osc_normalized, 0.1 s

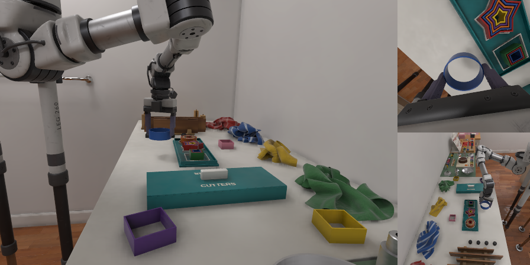R 402 342 96, 0 0 -100, 100 1 0, 81. Base. Camera 727 -426 272, -22 95 -21, 97 23 4

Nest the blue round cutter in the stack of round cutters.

[0.041, 0.132, 0.002, 0.000, 0.000, 0.000, -0.42, 0.000, 0.000, 0.000]
